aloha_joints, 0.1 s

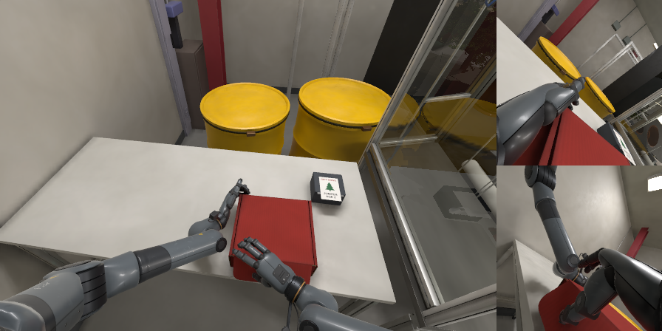R joints 12 47 -76 111 70 25 -42, 373 39 104, 42 63 -65, 37 54 76, 89, tips 20 -4 123, 29 101 125, 6 102 125, -17 101 122. L joints 24 30 -63 70 69 28 65, 610 52 97, 34 -94 -8, -94 -35 5, 0, tips 67 -95 79, 27 -81 104, 6 -85 111, -16 -81 106. Torso joints 812. Base. Head 7 46. Camera 129 10 769, 69 8 -72, 12 -99 0
[0.414, 0.528, -1.100, 1.220, 1.209, 0.485, 1.142, 0.00, 0.067, -0.095, 0.079, 0.027, -0.081, 0.104, 0.006, -0.085, 0.111, -0.016, -0.081, 0.106, 0.207, 0.820, -1.320, 1.935, 1.220, 0.438, -0.731, 0.93, 0.020, -0.004, 0.123, 0.029, 0.101, 0.125, 0.006, 0.102, 0.125, -0.017, 0.101, 0.122, 0.812, 0.000, 0.000, 0.000, 0.119, 0.800]

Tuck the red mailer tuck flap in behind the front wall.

[0.408, 0.527, -1.093, 1.227, 1.215, 0.476, 1.132, 0.00, 0.066, -0.095, 0.079, 0.027, -0.081, 0.105, 0.006, -0.085, 0.111, -0.016, -0.076, 0.105, 0.228, 0.816, -1.327, 1.918, 1.202, 0.454, -0.709, 0.91, 0.013, -0.002, 0.123, 0.028, 0.101, 0.125, 0.006, 0.102, 0.125, -0.017, 0.101, 0.121, 0.812, 0.000, 0.000, -0.001, 0.119, 0.800]
